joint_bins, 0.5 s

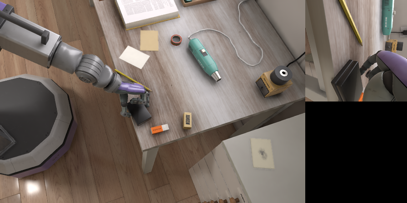R joints 64 68 109 3 -19 -68, 342 -634 18, -28 -63 -72, 95 -27 -14, 33, tips 16 10 115, 16 84 114, 7 32 70, -8 28 65, -17 31 56. Torso joints 663. Camera 111 -849 796, 34 24 -91, 66 -75 5

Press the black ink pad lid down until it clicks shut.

127 129 126 125 127 131 99 127 128 128 128 129 129 127 131 141 127 129 135 127 129 137 128
